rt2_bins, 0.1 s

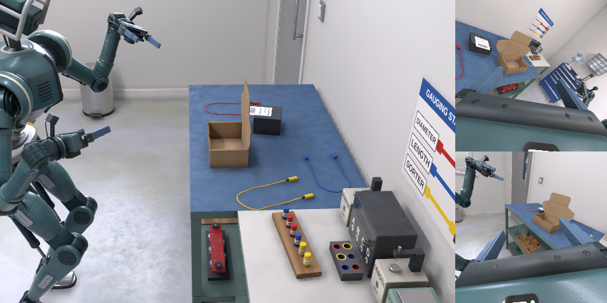R 365 -316 249, 52 85 -7, 81 -46 37, 110. L 426 287 325, 71 -68 -19, -57 -71 42, 110. Base. Camera 810 -1661 1003, -2 86 -51, 100 4 2

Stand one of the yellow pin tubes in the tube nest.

0 128 128 128 128 128 128 0 128 128 128 128 128 128 0 129 127 128
